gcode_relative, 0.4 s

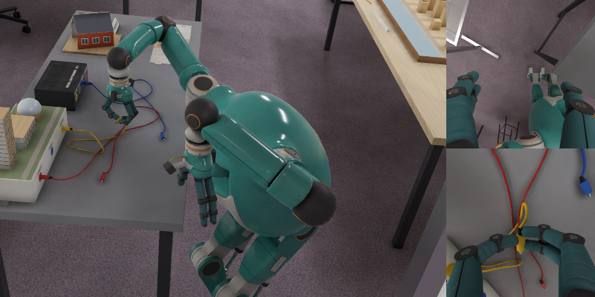R 331 -354 946, 0 0 -100, -66 75 0, 4, tips 0 -11 128, 12 9 130, -12 11 130. L 370 277 1121, 0 0 -100, 0 -100 0, 126, tips 0 75 145, 12 -74 147, -12 -74 147. Base. Camera 837 1114 1951, -44 -69 -58, -88 47 10

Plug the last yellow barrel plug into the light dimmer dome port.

T1 G91 G1 X-12.0 Y-87.2 Z-3.3 A-0.3 B-0.2 C-25.5 S0.0
